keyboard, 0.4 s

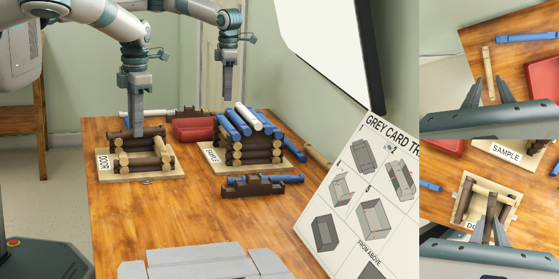R -185 515 1532, 0 100 1, 43 1 -90, 23. L 70 546 2027, 0 100 -1, 10 -1 -100, 40. Base. Camera 620, 1 33 94, 100 -2 0

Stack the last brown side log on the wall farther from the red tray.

R> d17 f10 s32 e8 x23
